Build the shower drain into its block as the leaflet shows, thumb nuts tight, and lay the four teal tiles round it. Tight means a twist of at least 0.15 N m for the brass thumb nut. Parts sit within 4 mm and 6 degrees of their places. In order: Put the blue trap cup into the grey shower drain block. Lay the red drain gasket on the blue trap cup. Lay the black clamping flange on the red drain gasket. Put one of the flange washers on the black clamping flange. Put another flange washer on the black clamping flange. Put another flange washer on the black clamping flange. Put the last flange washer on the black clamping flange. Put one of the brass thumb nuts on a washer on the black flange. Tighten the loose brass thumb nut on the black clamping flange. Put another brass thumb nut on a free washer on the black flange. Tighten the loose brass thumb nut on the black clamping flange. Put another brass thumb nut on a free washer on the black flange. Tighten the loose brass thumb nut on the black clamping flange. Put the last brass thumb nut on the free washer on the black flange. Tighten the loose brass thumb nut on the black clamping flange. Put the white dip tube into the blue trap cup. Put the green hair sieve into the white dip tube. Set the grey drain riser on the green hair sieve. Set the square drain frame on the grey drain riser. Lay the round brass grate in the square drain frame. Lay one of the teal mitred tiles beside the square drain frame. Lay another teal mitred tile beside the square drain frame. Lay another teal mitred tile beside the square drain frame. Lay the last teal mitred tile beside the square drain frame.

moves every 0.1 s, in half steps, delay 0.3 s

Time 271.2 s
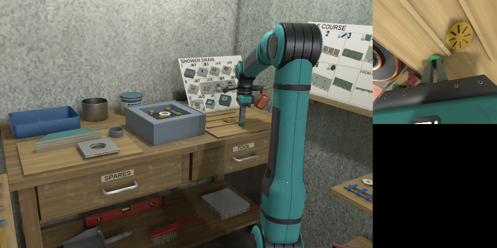C519 R567619604500600500497500600010

R500474498
hold
hold
hold
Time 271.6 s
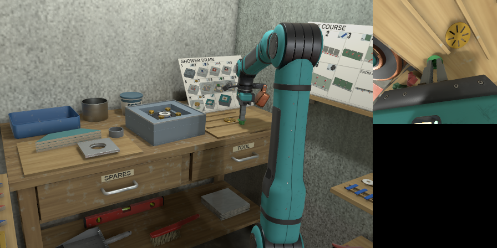C519 R567616604500600500497500600010

hold
R496476498
R492452496
R472424491
R450410487
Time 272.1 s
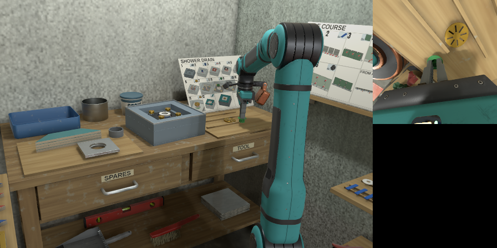C519 R567614604500600500497500600010

R418410482
R393422475
R373442472
R361462470
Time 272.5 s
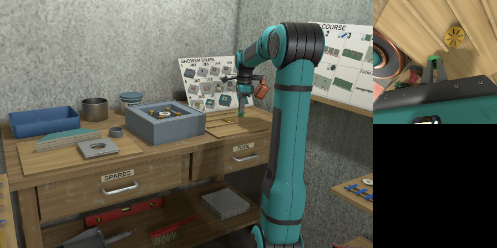C519 R563604604500600500497500600010

R355478470
R353490468
R351496468
R351498468
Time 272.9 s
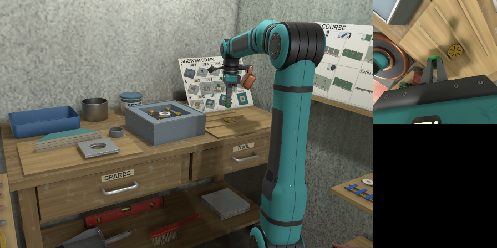C519 R547596600501600500497500600010

R351498468
R351498468
R351500468
R353502468
